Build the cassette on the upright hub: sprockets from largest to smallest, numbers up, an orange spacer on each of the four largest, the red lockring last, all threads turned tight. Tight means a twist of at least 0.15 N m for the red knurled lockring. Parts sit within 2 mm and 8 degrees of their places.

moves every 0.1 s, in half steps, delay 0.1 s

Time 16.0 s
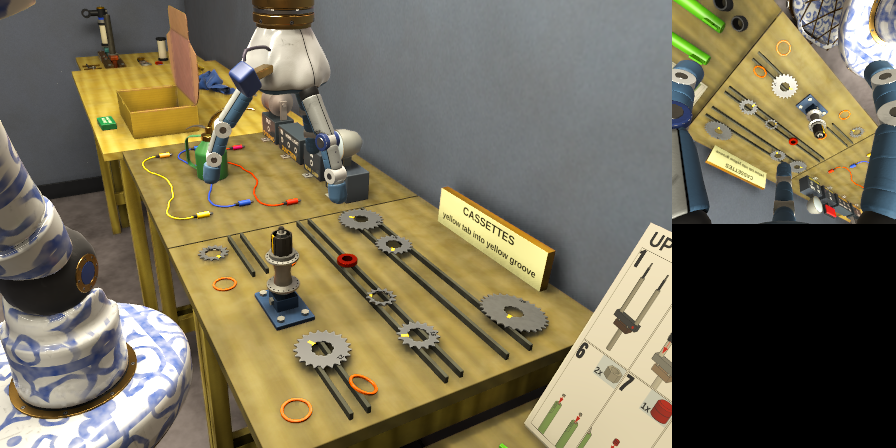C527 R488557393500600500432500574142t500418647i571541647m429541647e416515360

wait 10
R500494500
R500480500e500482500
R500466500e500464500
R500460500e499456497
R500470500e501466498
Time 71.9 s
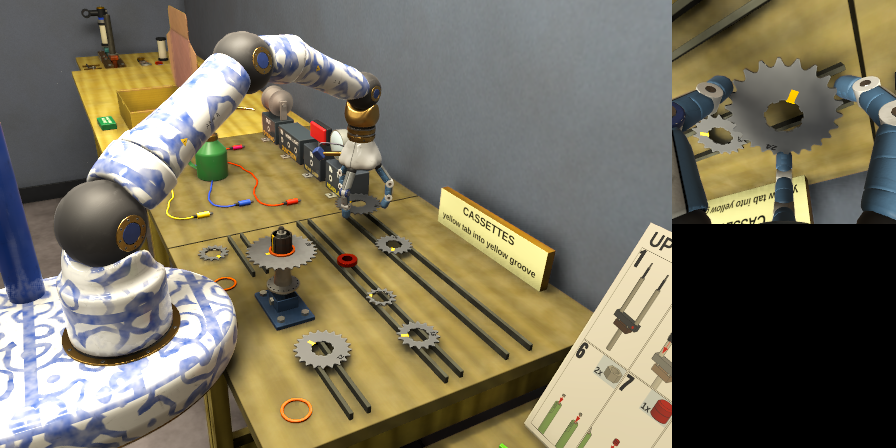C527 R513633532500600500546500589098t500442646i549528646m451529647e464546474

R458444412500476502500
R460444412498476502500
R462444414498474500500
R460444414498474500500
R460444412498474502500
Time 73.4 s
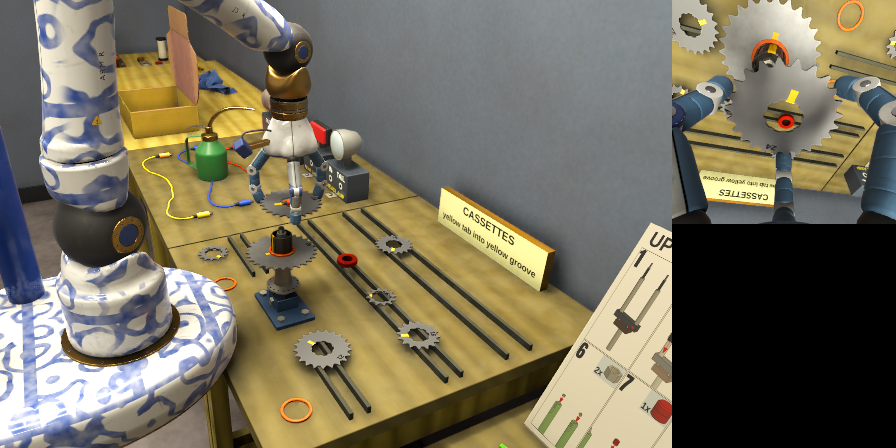C527 R481602462500600501477499597098t500442646i549528646m450528646e431500413

R485538468
R495538485
R499530494
R500516498
hold
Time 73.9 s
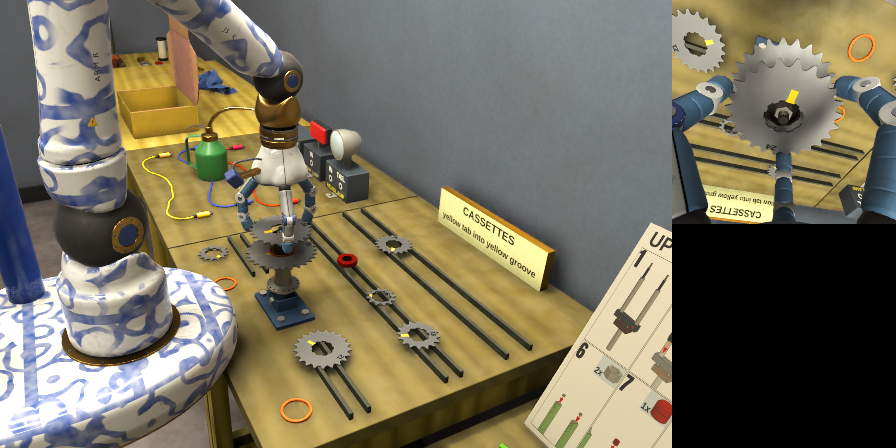C527 R478610456499600500472500596098t500442646i549528646m450528646e430500411

hold
hold
R500500500500500498500
R500502502
R498506500
R500510500
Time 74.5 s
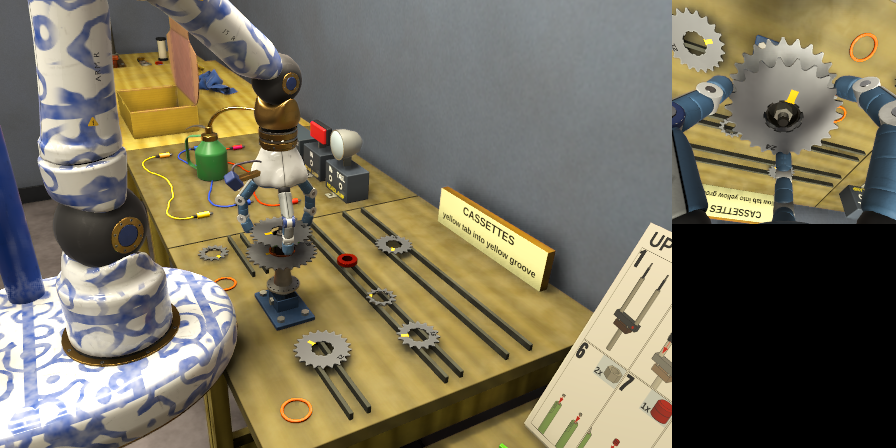C527 R478611456500600500472500596098t500442646i549528646m450528646e430500411

R500518500
R500522500
R500524500
R500522500
R500514500
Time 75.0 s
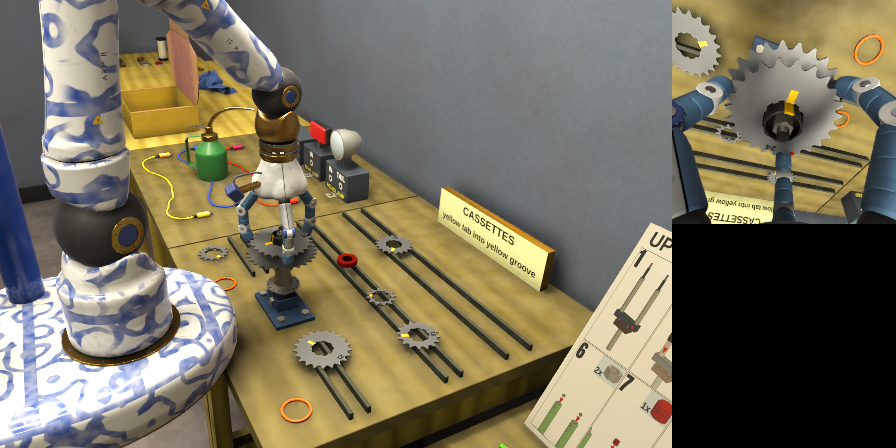C527 R478616456500600500472500596098t500442646i549528646m450528646e432500414

hold
hold
Rt500504500i495497500m505497500
Rt500501500i498499500m502499500
Rt500499500i501500500m499500500
Rt500499500i501501500m499501500
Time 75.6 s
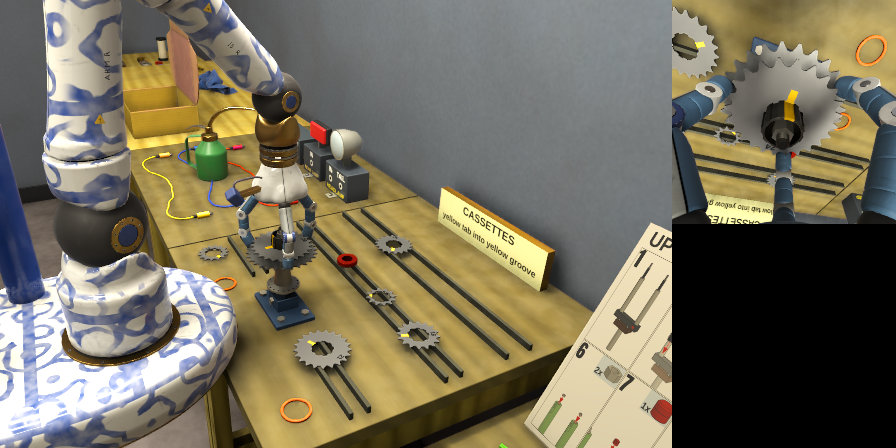C527 R478617456500600500472500596099t500442646i549528646m450528646e433501415

Rt500498500i502501500m498501500
Rt500498500i502501500m498501500
Rt500498500i503501500m498501500
Ri502501500m499501500
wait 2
R500498500t500505500i497499500m503499500
R500486500t500510500i492496500m508496500
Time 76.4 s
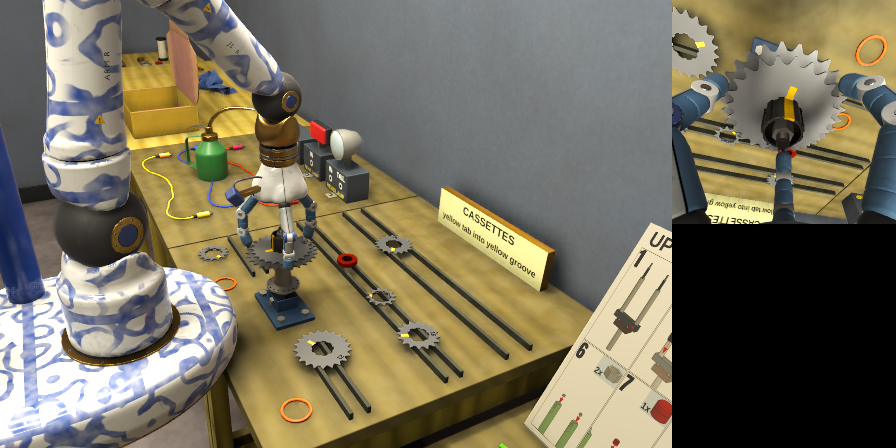C527 R478617456500600500472500596106t500439646i553530646m447530646e433501415

R500472500t500512500i489494500m511494500
R500450500t500509500i489494500m511494500
R500434500t500505500i489494497m511494497
R500440500t500503500i490494492m510494492
R500458500t500506498i490494489m511494488
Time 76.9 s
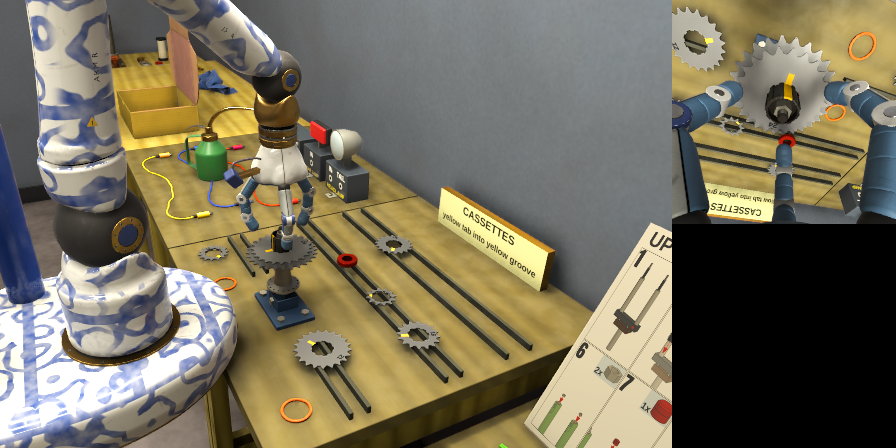C527 R478608456500600500472500596077t500452647i540523646m460523646e429500409

R500480500t500510493i495497494m504497494
Rt500512490i496498495m503498495
Rt500510494i497498499m503498499
Rt500511499i486492493m514492493
Rt500499500i500500499m501500499
